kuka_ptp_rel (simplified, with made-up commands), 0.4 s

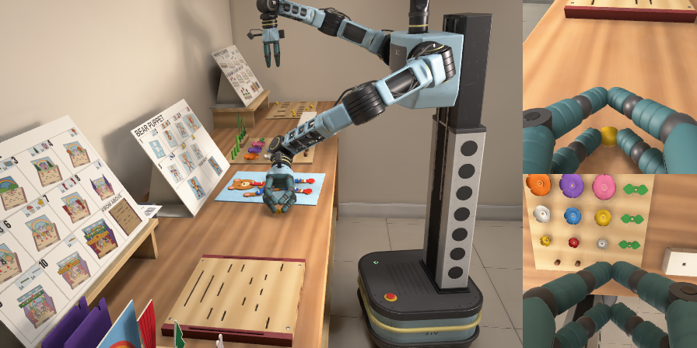R joints 117 34 -97 67 -71 107 -50, 540 -226 1125, -3 0 -100, -9 -100 0, 0, tips 19 -5 130, 19 8 131, -19 7 130, -19 -7 130. L joints 75 33 -110 69 -143 100 42, 552 417 817, 11 88 -45, 99 -12 0, 0, tips 19 5 131, 19 -8 131, -19 -14 131, -19 13 131. Torso joints 659. Base. Camera 549 1512 1343, 4 -93 -37, -100 -1 -7

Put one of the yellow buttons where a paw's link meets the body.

L: PTP_REL {A1 2.04, A2 6.52, A3 4.56, A4 4.94, A5 5.97, A6 -5.00, A7 -4.49}
L: SET_index({index_x 0.0, index_y -1.2, index_z 0.1})
